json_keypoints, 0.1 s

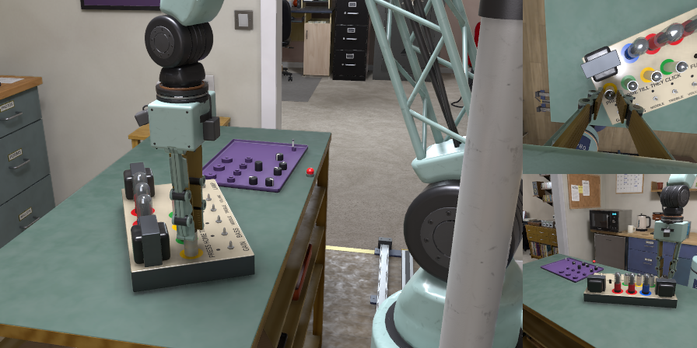R 524 -16 115, 0 0 -100, 28 -96 0, 35. Base. Camera -98 750 595, 48 -80 -37, -86 -52 -1
{"arm": {"points": [523.6, -15.4, 234.6, 516.2, 10.5, 114.5, 531.4, -42.3, 114.7]}, "base": [0.0, 0.0, 0.000]}

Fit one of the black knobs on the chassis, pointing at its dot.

{"arm": {"points": [527.4, -29.1, 262.4, 519.7, -3.1, 142.4, 534.9, -55.9, 142.5]}, "base": [0.1, -0.1, 0.000]}
